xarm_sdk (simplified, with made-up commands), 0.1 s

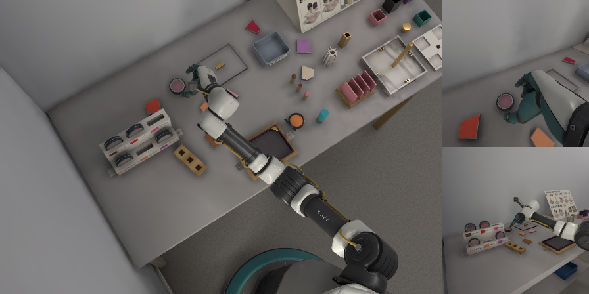R 699 -494 55, 62 18 -77, 28 -96 0, 46, tips 15 5 125, 15 88 126, 6 43 74, -10 40 66, -22 39 59. Base. Camera 353 47 1485, 10 -27 -96, -90 -44 3
arm.set_servo_cartesian([699.4, -494.0, 55.2, 179.9, -39.9, 16.0])
arm.set_gripper_position(406)
arm.move_thumb(14.9, 4.9, 124.5)
arm.move_index(15.1, 88.2, 125.6)
arm.move_middle(6.2, 43.2, 74.5)
arm.move_ring(-9.9, 40.3, 65.7)
arm.move_little(-21.6, 39.1, 59.2)
base.move(0.0, 0.0, 0.0)

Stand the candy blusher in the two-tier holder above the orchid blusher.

arm.set_servo_cartesian([709.4, -491.5, 43.3, 179.9, -39.8, 16.1])
arm.set_gripper_position(401)
arm.move_thumb(14.9, 5.7, 124.5)
arm.move_index(15.2, 88.4, 125.6)
arm.move_middle(6.2, 43.3, 73.8)
arm.move_little(-21.2, 38.7, 58.9)
